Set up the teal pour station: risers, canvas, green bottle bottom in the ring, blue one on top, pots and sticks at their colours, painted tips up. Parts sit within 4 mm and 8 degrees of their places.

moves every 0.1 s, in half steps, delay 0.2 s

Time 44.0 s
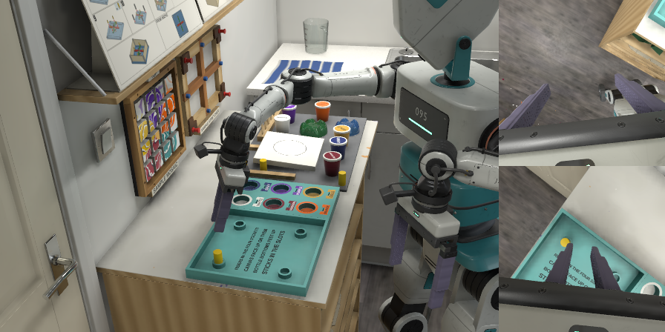C530 R469722565473596495481500598035e523659635 L570705479491600497467500594128e647650459

R516502634503508492500e513498617
R517502632503510492500e522498611
R517500632501510491500e530500607
R516502631501508491500
R514502632501508491500
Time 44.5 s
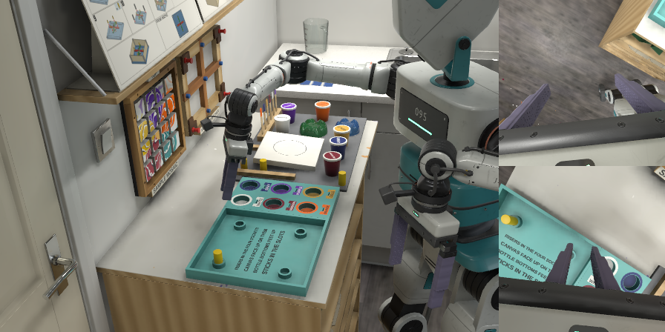C530 R473722601478597497488500599035e524658669 L570705479491600497467500594128e647650459

R516500631501508491500
R517500629502508494500
R517500629502508494500e558506578
R516500631500510493500e558504568
R515500618500508493500e551504553
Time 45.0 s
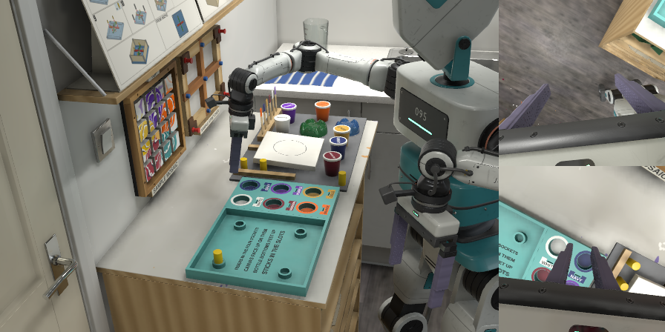C530 R478722636484599499496501600035e537661695 L570705479491600497467500594128e647650459

R512502601502506494500
R509510575502506497500
R505516545502504497500
R503514524
R500508510
